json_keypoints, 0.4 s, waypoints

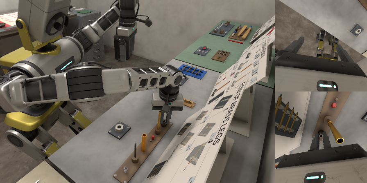R 518 3 34, 0 0 -100, -96 -28 0, 13. L 305 178 219, 0 0 -100, 0 -100 0, 110. Base. Camera 553 -541 562, -21 78 -59, 96 28 2
{"right": {"points": [518.3, 2.3, 153.8, 534.2, 7.2, 33.8, 502.3, -2.1, 33.8]}, "left": {"points": [305.5, 177.9, 338.8, 305.5, 112.8, 218.8, 305.4, 242.8, 218.8]}, "base": [0.0, 0.0, 0.000]}

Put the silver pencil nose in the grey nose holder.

{"right": {"points": [518.5, 2.3, 161.7, 531.7, 6.4, 41.8, 505.1, -1.4, 41.7]}, "base": [-0.1, 0.0, 0.000]}
